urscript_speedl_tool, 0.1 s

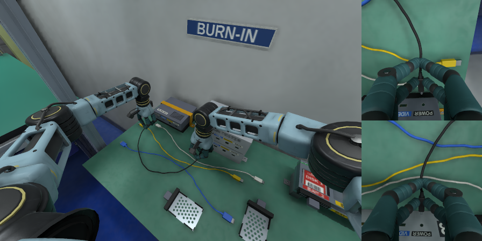R 82 522 334, -1 100 -2, -85 0 53, 0, tips 18 -3 131, 19 5 133, -19 9 130, -19 -10 131. L -174 523 512, -1 100 -1, -78 0 62, 0, tips 18 1 131, 19 -8 132, -19 -11 131, -19 8 130. Base. Camera 575, 0 70 72, 100 0 0

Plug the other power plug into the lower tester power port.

speedl(in_tool([-0.027, 0.003, -0.002, 0.00, 0.00, 0.00]), a=5) # right
rq_move(255) # right
set_thumb([0.000, 0.000, 0.000]) # right
set_index([0.000, 0.000, 0.000]) # right
set_middle([0.000, 0.000, 0.000]) # right
set_ring([0.000, 0.000, 0.000]) # right
speedl(in_tool([-0.024, -0.008, 0.001, 0.03, -0.12, -0.09]), a=5) # left
rq_move(255) # left
set_thumb([0.000, 0.000, 0.000]) # left
set_index([0.000, 0.000, 0.000]) # left
set_middle([0.000, 0.000, 0.000]) # left
set_ring([0.000, 0.000, 0.000]) # left
set_base([0.000, 0.000, 0.00])
